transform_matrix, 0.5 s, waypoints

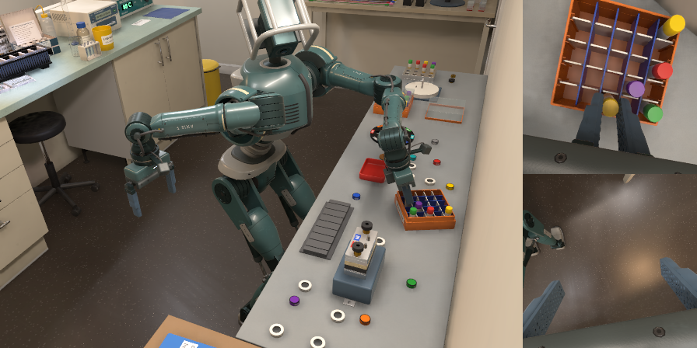R 57 -589 192, 0 0 -100, 0 -100 0, 110. L 540 -68 69, 26 20 -95, 59 -80 -1, 17. Base. Camera 901 -1208 915, -52 66 -55, 80 59 -5
right matrix: 1.000 0.000 0.000 0.057 0.000 -1.000 -0.001 -0.589 0.000 0.001 -1.000 0.192; gripper: 0.110
left matrix: 0.762 0.593 0.258 0.540 0.560 -0.805 0.196 -0.068 0.325 -0.005 -0.946 0.069; gripper: 0.017
base: 0.000 0.000 0.000

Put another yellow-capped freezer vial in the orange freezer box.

right matrix: 1.000 0.001 0.001 0.057 0.001 -1.000 -0.001 -0.590 0.001 0.001 -1.000 0.192
left matrix: 0.754 0.606 0.254 0.540 0.572 -0.795 0.200 -0.068 0.323 -0.006 -0.946 0.061; gripper: 0.012
